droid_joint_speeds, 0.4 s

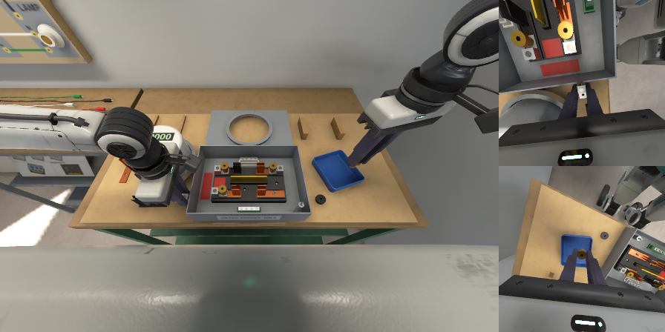R joints 113 64 -106 123 101 -89 -138, 373 -268 141, 1 0 -100, -27 96 0, 22. L joints 96 51 -109 133 82 -77 -8, 319 185 30, 1 0 -100, -100 0 -1, 19. Torso joints 339. Base. Head 0 57. Camera 140 0 474, 54 0 -84, 0 -100 0

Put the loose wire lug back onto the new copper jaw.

[0.00, 0.00, 0.00, 0.00, 0.00, 0.00, 0.00, 1.00, 0.21, 0.05, 0.20, 0.05, 0.34, -0.18, -0.05, 1.00, 0.000, 0.000, 0.000, 0.000, 0.00, 0.00]
